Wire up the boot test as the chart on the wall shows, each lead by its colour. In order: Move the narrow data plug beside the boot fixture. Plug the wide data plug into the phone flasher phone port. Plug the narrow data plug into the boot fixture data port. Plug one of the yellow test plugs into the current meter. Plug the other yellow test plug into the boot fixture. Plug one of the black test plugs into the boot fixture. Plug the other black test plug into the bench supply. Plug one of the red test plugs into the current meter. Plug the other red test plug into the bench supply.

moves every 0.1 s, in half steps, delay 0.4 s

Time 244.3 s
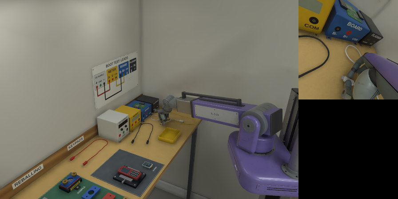C524 R522710615504600495470506595000t517537604i519558604m507533570r492528564l483531556e548653572

Rt500498500i500501501r500500499
Ri500502501r500500499
Rt500497500i499504501
Rt500494502i498509502m500500504r500500503l500499504
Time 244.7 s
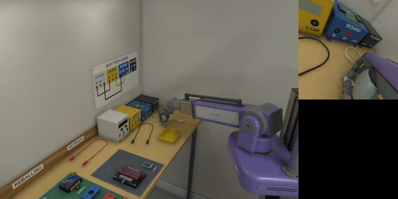C524 R522711615499600498467502594000t517536604i519558603m507533570r492528565l483531557e550654572

Rt500495501m500501506l500500505
Rt500496500i499504501m500502511r499502509l499501510
Rt501499499m500501506
Ri500499499m500500507r499501505l500501504
Rm500502507r500501503l500501502
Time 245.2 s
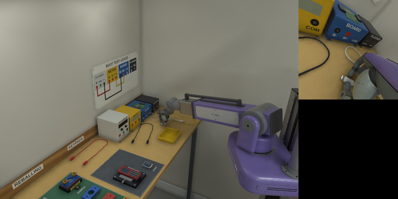C524 R522711615499600497467502594004t517531605i518566605m507533573r492528567l483530559e550654572

Rr500501503l500501502
Rm500501503
Rm499501502r500501502l500500504
R502500499502492499500
